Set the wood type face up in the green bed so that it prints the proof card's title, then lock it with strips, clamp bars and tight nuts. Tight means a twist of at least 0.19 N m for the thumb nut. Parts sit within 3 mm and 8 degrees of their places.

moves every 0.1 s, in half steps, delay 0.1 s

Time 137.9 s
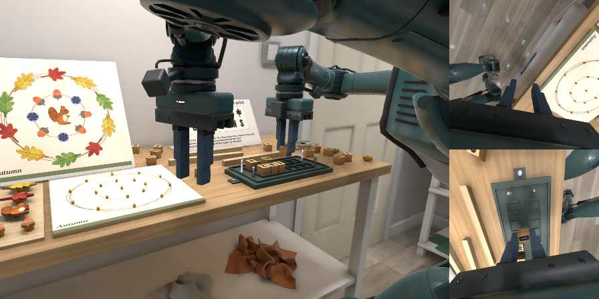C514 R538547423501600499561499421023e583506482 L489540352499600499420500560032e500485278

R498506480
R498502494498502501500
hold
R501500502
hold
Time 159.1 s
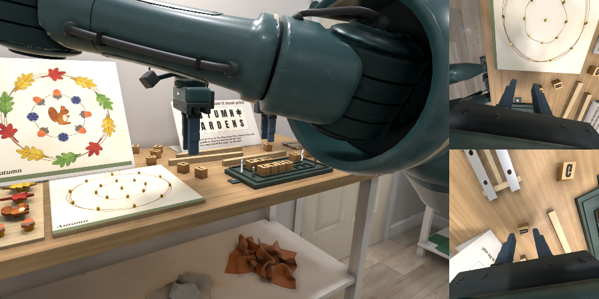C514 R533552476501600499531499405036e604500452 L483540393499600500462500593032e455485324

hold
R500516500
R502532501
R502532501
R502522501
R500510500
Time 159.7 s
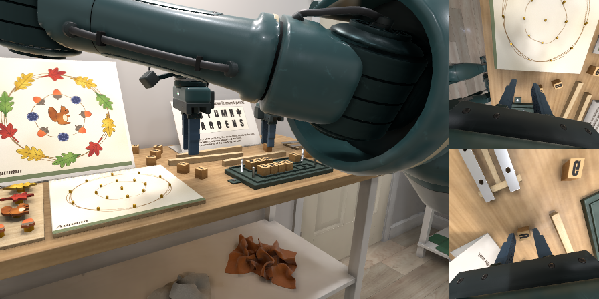C514 R533557477501600499531499405036e604502453 L483540393499600500462500593032e455485324

hold
hold
R500500500501500502464
hold
R500500500500500500500
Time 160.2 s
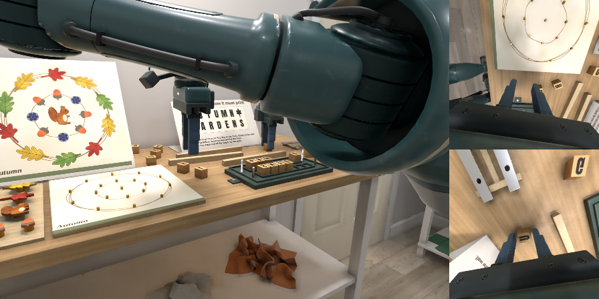C514 R533558477500600500531500405030e605503453 L483540393499600500462500593032e455485324

hold
R500496500
R500480500
R501460496
R506450471500494500500
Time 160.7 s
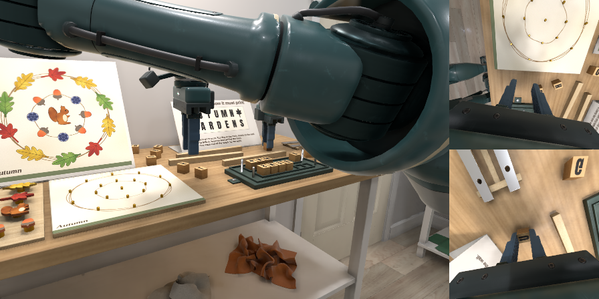C514 R533556477500600500531500405023e605502453 L483540393499600500462500593032e455485324

R511452443500490500500
R516468416500486500500
R518488397499484498500
R520500388498482499500
R520502388498480499500
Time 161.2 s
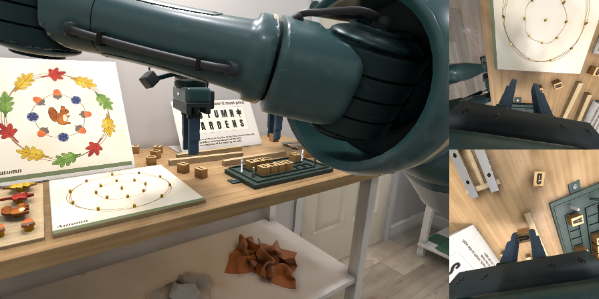C514 R536547463500600500538500408023e611498454 L483540393499600500462500593032e455485324

R520502394498482499500
R517504406500484500500
R512508432500490500500
R507510459498494499500
R503508480498496499500
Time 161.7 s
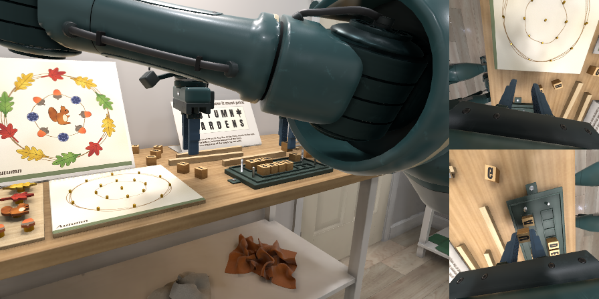C514 R540547436500600501552501415023e613498455 L483540393499600500462500593032e455485324

hold
R500500500
hold
R500502500498500501500
R498512501492500502500
R498524501487500504500
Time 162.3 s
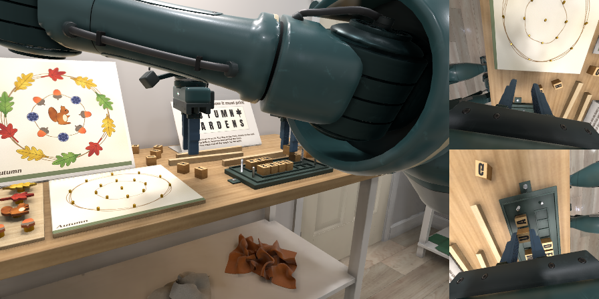C514 R541549433500600498554499416023e613499455 L483540393499600500462500593032e455485324

R498526499
R499522498496500501500
R501512502
R502506506
R502506508
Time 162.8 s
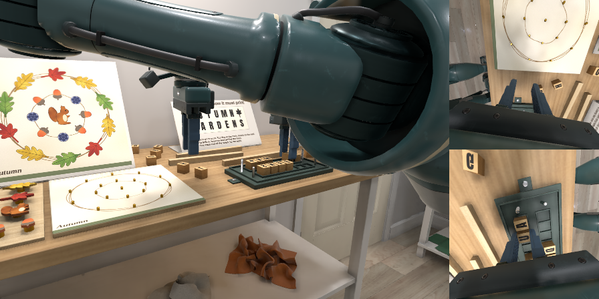C514 R541554433499600493554495416023e615503455 L483540393499600500462500593032e455485324

R500504508
R499506504508500500500e494486500
R498508501516500498500e485484498
R498508501514500498500
hold
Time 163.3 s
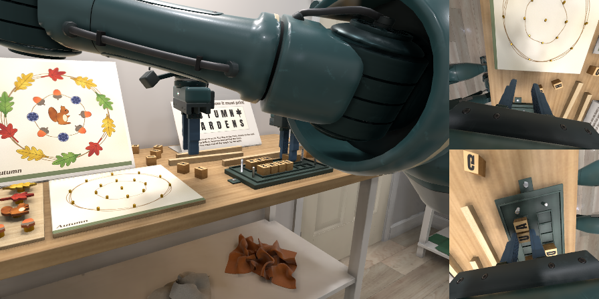C514 R541555433500600499554499416023e614502455 L483540393499600500462500593032e455485324

hold
R500500500
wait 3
R500500500500500500515
R500500500500500500509
hold
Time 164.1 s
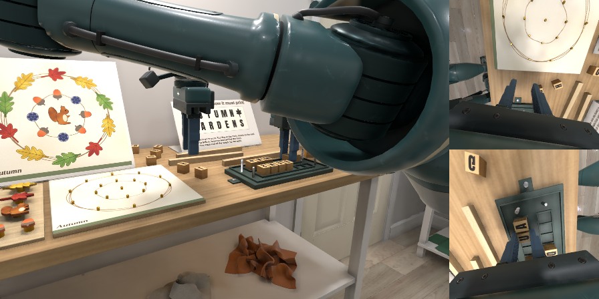C514 R541555433500600499554500416026e613501455 L483540393499600500462500593032e455485324

hold
R500500500500500500504
R502484501
R507466502500502500500
R535462515502514499500
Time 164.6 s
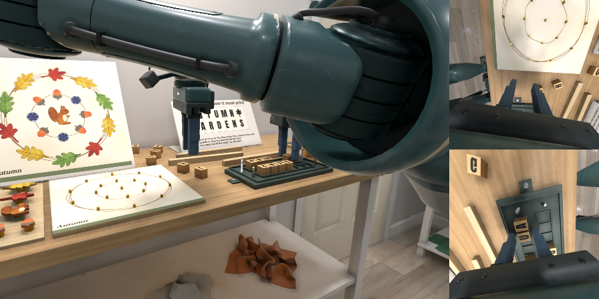C514 R541552433500600499554500416036e613501455 L483540393499600500462500593032e455485324

R573470529502528499500
R600482542500536500500
R610492543498538501500
R612500543500540500500
R610502543499540498500
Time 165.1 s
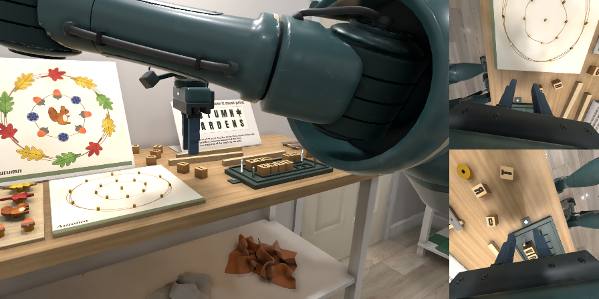C514 R563547442499600500529500404036e634498456 L483540393499600500462500593032e455485324

R603508541499538498500
R592514536499534498500
R566520527500524500500
R536524517500512500500
R514518506499504498500
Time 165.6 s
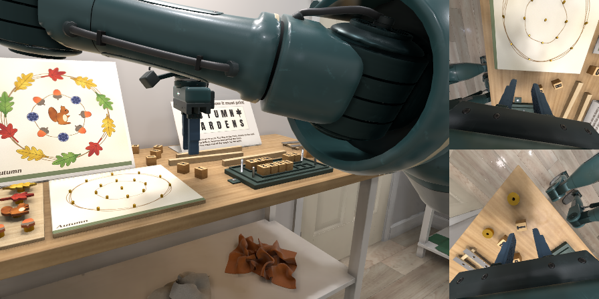C514 R585549450500600500501500400036e660501450 L483540393499600500462500593032e455485324

hold
hold
R502516501500504500500
R505532503500506500500e506502498
R505532503
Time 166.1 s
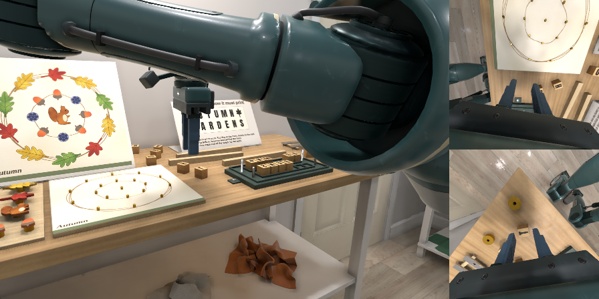C514 R587554451500600500498500400036e662502449 L483540393499600500462500593032e455485324

R501520502502502499464
R500510500
hold
hold
hold
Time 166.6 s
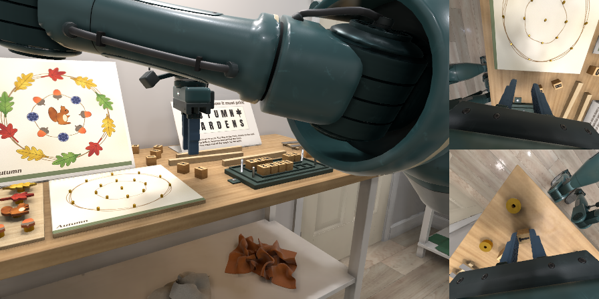C514 R587558451501600500496500400023e663502449 L483540393499600500462500593032e455485324

hold
R500498500
R500480500
R497458497500498500500
R481442491500492500500
R457440481500486500500
R427458469500476500500
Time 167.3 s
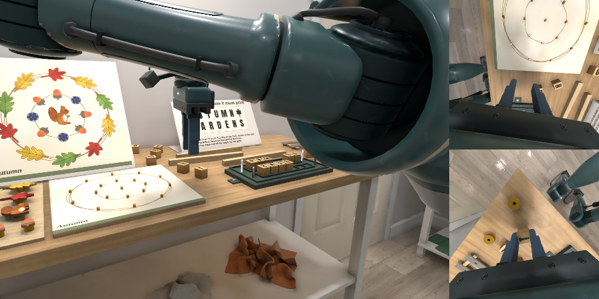C514 R586550451500600500499500400023e661500449 L483540393499600500462500593032e455485324

R401482460500468500500
R389496455498464501500
R389500453498462501500
R391500452500462500500e383488506
R391502454501464502500
